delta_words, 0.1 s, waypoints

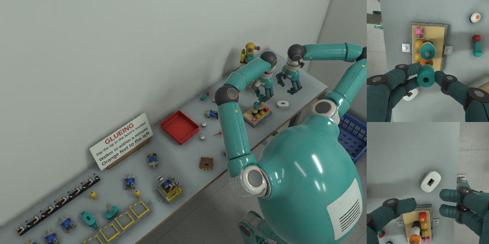R 457 1355 1218, 1 100 0, 65 -1 -76, 29, tips 0 -24 130, 12 23 131, -12 22 130. L 326 1340 1162, 1 100 0, -66 1 75, 16, tips 0 16 145, 12 -16 146, -12 -17 146. Base. Camera 1475, -3 80 60, 100 3 0

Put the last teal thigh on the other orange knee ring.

R right 0 tipaway 1 open 1t500499500i500501500m500500500 L down 28 ccw 1 close 14t500490496i500508497m500507497 B500500500
